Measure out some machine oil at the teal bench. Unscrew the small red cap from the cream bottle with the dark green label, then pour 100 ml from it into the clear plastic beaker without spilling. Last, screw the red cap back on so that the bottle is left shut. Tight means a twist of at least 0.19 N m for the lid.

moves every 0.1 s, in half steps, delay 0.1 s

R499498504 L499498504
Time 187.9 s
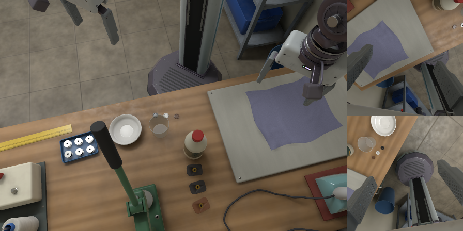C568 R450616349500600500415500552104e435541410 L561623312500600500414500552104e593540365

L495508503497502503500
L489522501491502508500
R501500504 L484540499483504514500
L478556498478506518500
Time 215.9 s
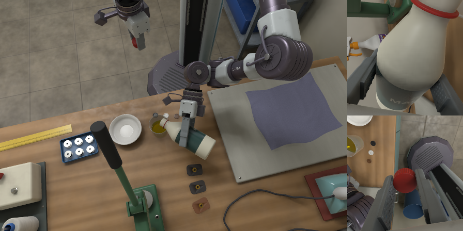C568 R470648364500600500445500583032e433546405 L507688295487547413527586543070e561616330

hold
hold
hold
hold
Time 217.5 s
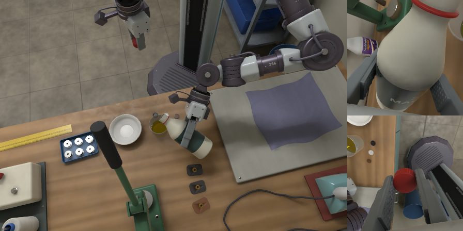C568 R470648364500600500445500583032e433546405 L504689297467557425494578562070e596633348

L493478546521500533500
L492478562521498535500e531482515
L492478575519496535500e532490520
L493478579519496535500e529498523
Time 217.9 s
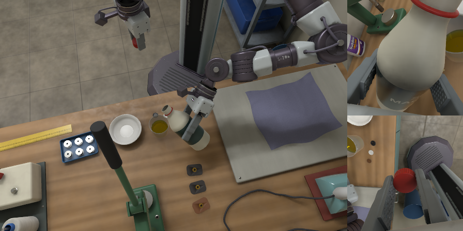C568 R470649364500600500445500583032e433546405 L503685305453558433476564573070e603629351

R511498497 L488482582519498535500e524508524
R528496490 L485484579518498537500e518516524
R545496482 L479490577518498537500
R554496479 L475496576519496535500
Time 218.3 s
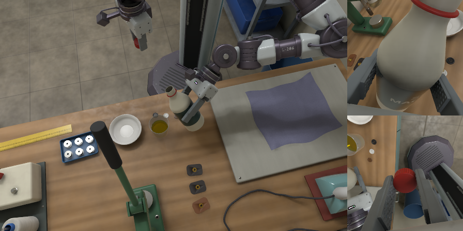C568 R472648363500600500445500583032e435547404 L500681321441553440460546580070e608629356

R559500476 L469500576519496535500
R557502475 L465500575519496535500
R555510477 L463500575518496537500
R552518480498498499500 L466500571517496534500
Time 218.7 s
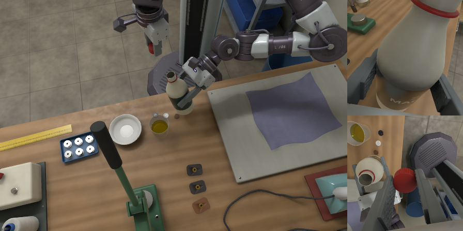C568 R484648357500600501445499583032e446548400 L495681335430545445450523583070e607640361

R545522482 L471500562514496529500
R536522486498500499500 L476498551512498524500
R519516491 L484498533508498515500
L493500517
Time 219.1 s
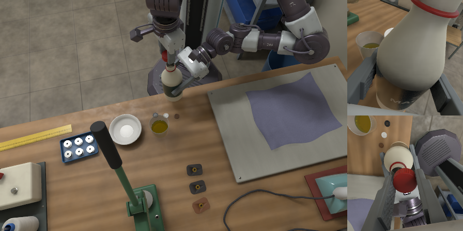C568 R494653353500600500444500583032e455554395 L489682348422535448445502583070e604653370

hold
L499498504
hold
R501498504
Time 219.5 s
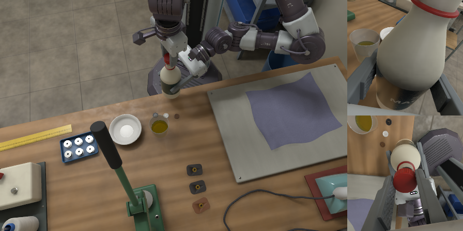C568 R494654353500600500445500583032e455554395 L488682349422534447444500583070e604654371

hold
R501498504 L498498501
L498498499
hold
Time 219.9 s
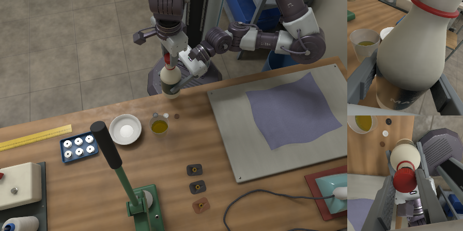C568 R494653353500600500444500583032e455554395 L488682348422534448444500583070e604653370

hold
hold
R499506502
R498516501
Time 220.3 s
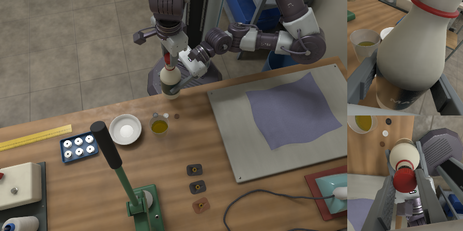C568 R494653353500600500445500583032e455554395 L488682348422534448444500583070e604653370

R497518503
R499514504
R501512504
R501512504
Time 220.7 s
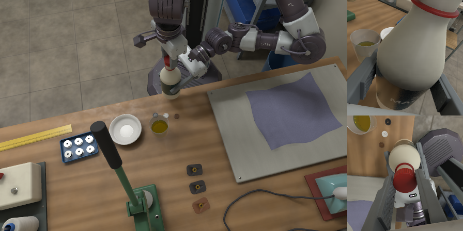C568 R494657353500600500445500583032e455556394 L488682348422534448444500583070e604653370

R499512504
R499512504
hold
hold
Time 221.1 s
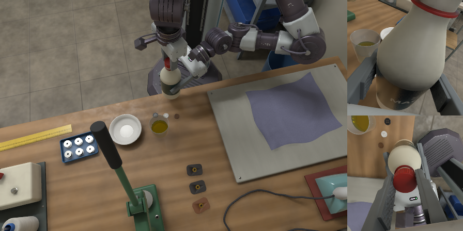C568 R494659353500600500444500583032e455557393 L488682348422534448444500583070e604653370

hold
hold
R499500504502526501500
R499500504502558501500
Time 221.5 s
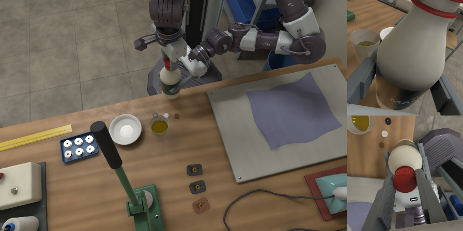C568 R494660353500600499445501583032e455558393 L488682348422534448444500583070e604653370

R499500504502588501500
R499500504502606501500
R498500506502616501500
R498500506502620501500
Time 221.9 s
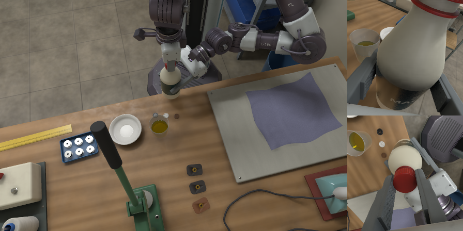C568 R494660352500600499495501600032e452561391 L488682348422535448444500583070e604653370

R498500506502620501500
R499500504502618501500
R499500504502618501500e500522492
R499500504502620501500e503508497
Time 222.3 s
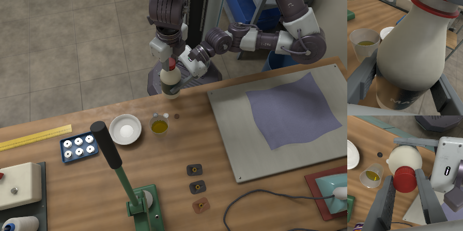C568 R494660352500600499570500571032e449567389 L488682348422535448444500583070e604653370

R500500506502620501500e505506497
R500500506502620501500e507502498 L499496504498500501500
R500500506502618501500e504500499
R499500504501620498500e501504498
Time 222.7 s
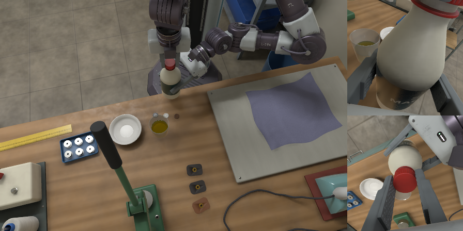C568 R494660353500600500600500497032e449568389 L488682348422535448444500583070e604653370

R499500504501620498500e502504499
R499500504501620498500e501506498
R501498504501618498500e504500499
R501500504501620498500
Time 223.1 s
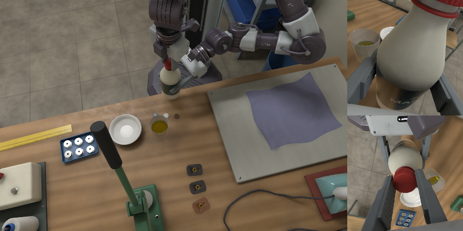C568 R494660353500600500558500418032e449568389 L488682348422535448444500583070e604653370

R501500504501620498500e503506497 L501496502499500502500
R499500502501620498500e502502499
R499500504500620500500e504498499
R499500504500618500500e501506498
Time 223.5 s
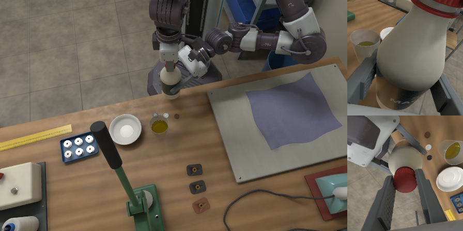C568 R494660353500600500489500401032e449569389 L488682348422534448445500583070e604653370

R499500504500598500500e504500499 L499496504
R499500504501578498500 L499498504
R499500504500556500500
R499500504500540500500
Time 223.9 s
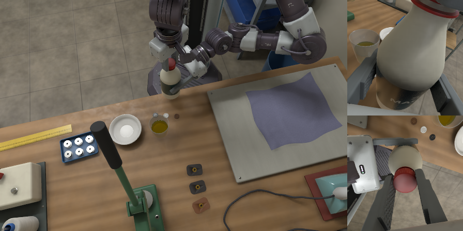C568 R494661353500600500428500430032e449569389 L488682348422534448445500583070e604653370

R499500504500522500500
hold
L501496502500496500500
hold
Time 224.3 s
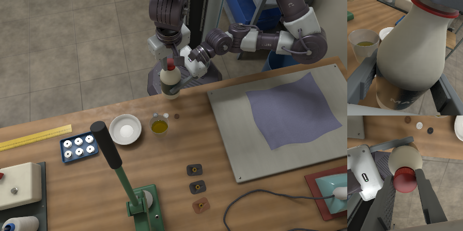C568 R494661353500600500417500444032e449570388 L488682348421534448445500584070e604653370

hold
hold
R499500502500502500520
hold
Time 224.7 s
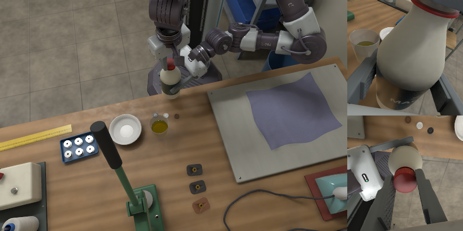C568 R494661353500600500418500443032e449570388 L488682348422534448445500583070e604653370

hold
R499498504
hold
L499498504
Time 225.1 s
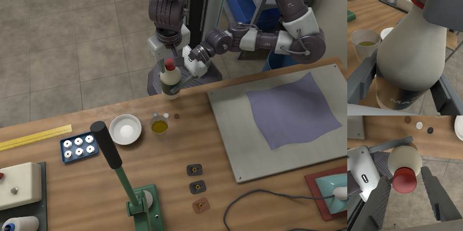C568 R494661353500600500417500444052e449570388 L488682348422534447444500583070e604654370

R499488504e507484504 L499498504500502500500
R499472504e511464512
R499452504e511452518
R498434506e508450521
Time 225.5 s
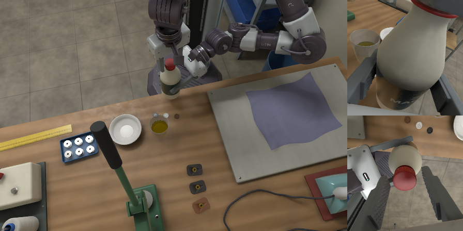C568 R494659353500600500417500444052e449567389 L488682348422534448444500583070e604653370

R482424511 L506498493
R458428523 L515498477
R435440531e448446541 L530498457500498500500
R425456536e441450545 L542498437500496500500
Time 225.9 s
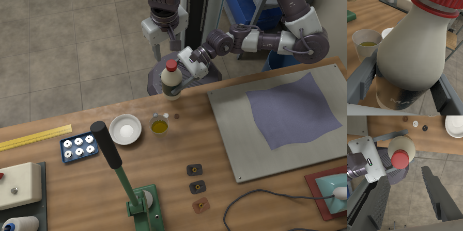C568 R491645354500600500417500444052e447557394 L490682346422534448444500583070e605651369

R427468537e442464541 L549498421
R438476534 L553498407498496499500
R446480528 L552498395498494499500
R458484523 L547498393501494498500
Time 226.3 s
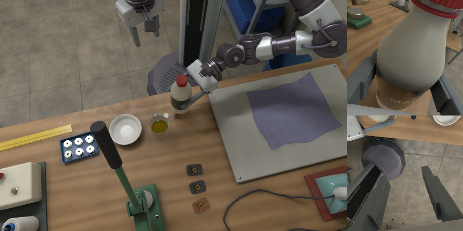C568 R476638361500600499417500444052e434549403 L499682331423534446442500582070e612636363

R470488518 L539498389501494498500
L531498388500494500500
L523504394
L517512407498496499500
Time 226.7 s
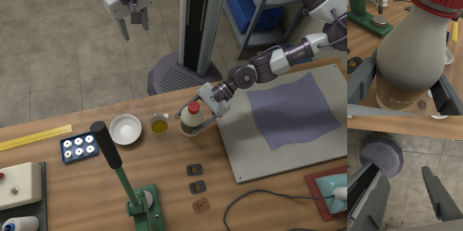C568 R470636364500600500417500444052e428547407 L507683308425534443439500580070e614627360

L512528433499496498500e476514482
R499498504 L506542464
L501544490500498500500
L499538502
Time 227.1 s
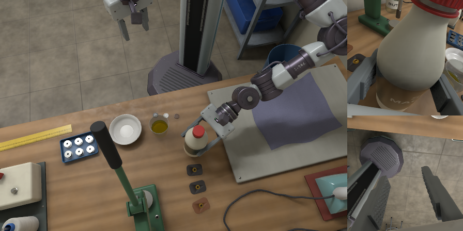C568 R470636363500600500417500444052e429547407 L509688293426534442438500578070e610629357

L501524504
hold
hold
hold
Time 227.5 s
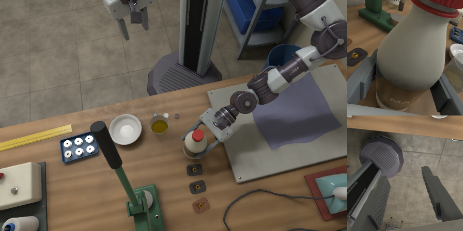C568 R470636364500600500417500444052e429547407 L509694293426534441437500578070e608633358

hold
hold
hold
R499500502
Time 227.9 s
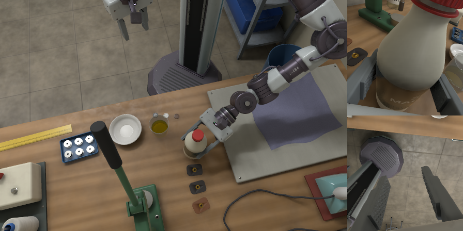C568 R470636364500600500417500444052e429547407 L509694293427534441437500578070e608633358

hold
hold
hold
L499498502500500500500
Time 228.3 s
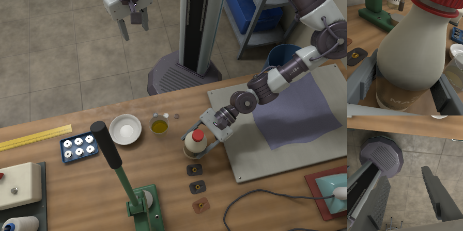C568 R470636363500600500417500444052e429547407 L509694293427534441437500578070e608633358

hold
hold
hold
hold
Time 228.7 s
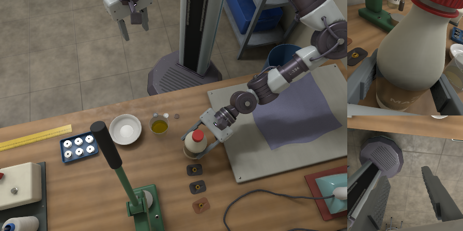C568 R470636363500600500417500444052e429547407 L509694293427534441437499578070e608633358

hold
hold
hold
L499498502500500500528
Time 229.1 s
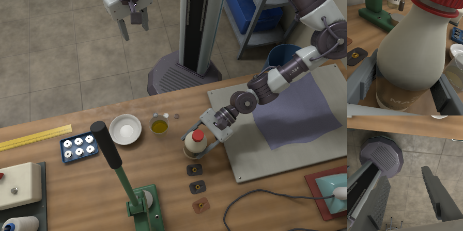C568 R470636363500600500417500444052e429547407 L509694293427534441437499578070e608633358

hold
hold
R499498504
hold
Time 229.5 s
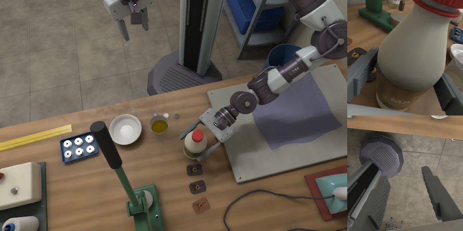C568 R470636363500600500417500444052e429547407 L510694292427534441437499578087e608633358

hold
L502496507
L514494517
L527492527
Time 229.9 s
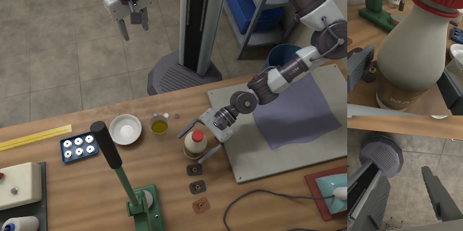C568 R470636363500600500417500444052e429547407 L510694293427534441437499578098e608632358

L543486538
L555478546
L560474549498500499500
L559476549
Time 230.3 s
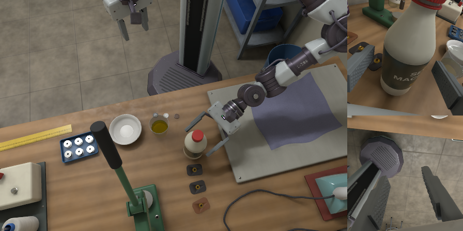C568 R470636363500600500417500444052e429547407 L517691299427534441437499578098e614627361

L550478544
L540482535
L523488521
hold
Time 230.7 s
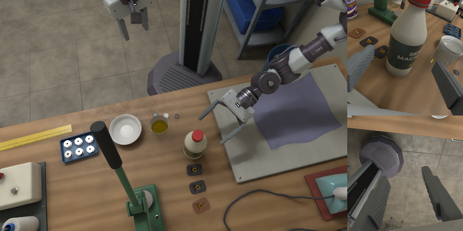C568 R470636363500600500417500444052e429547407 L529687308427534441437500578098e621617365

hold
hold
hold
hold
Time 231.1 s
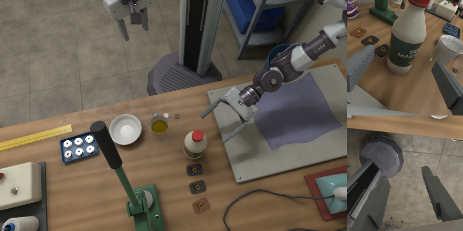C568 R470636363500600500417500444052e429547407 L529687308427534441437500578098e621617365

L499498504
hold
hold
hold
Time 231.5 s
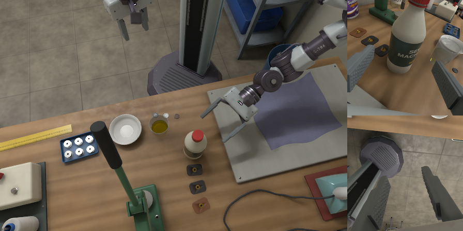C568 R470636363500600500417500444052e429547407 L529687308427534441437500578098e621617365

hold
hold
hold
hold
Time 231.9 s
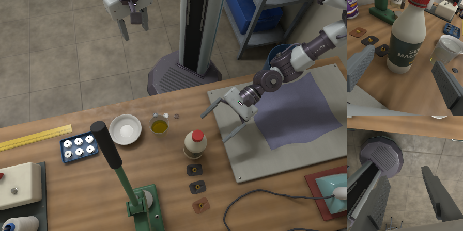C568 R470636363500600500417500444052e429547407 L529687308427534441437500578098e621617365

hold
hold
